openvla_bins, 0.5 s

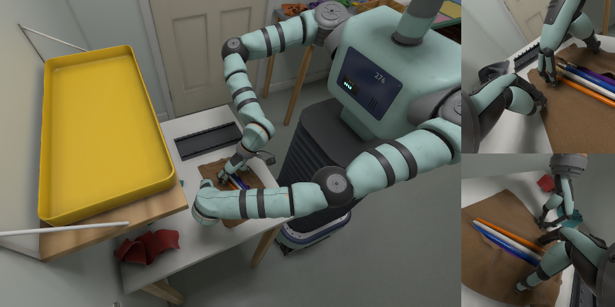R 17 82 793, 11 54 84, -91 40 -14, 81, tips 13 -11 103, 18 89 104, 3 90 106. L -53 135 764, 20 47 86, 48 71 -51, 0, tips 12 -36 103, 18 -44 105, 3 -40 104. Base. Camera 709, 3 -59 -80

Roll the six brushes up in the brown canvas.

135 127 132 126 126 130 255 128 128 128 128 128 128 128 128 128 128 128 128 128 128 128 0 129 126 128 129 129 128 128 130 128 128 128 128
